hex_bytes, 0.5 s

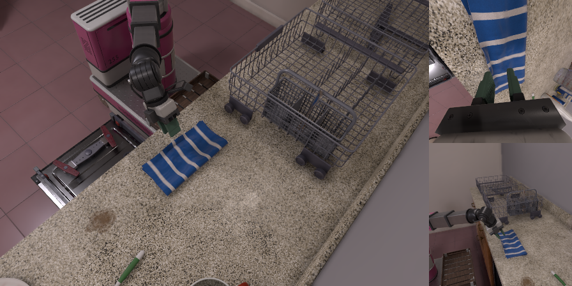R -87 820 561, 34 88 -33, 64 -48 -60, 26. Camera 906, 5 85 53, 100 -5 0

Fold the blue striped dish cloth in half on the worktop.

7FE78C74C7E77E87F34B9
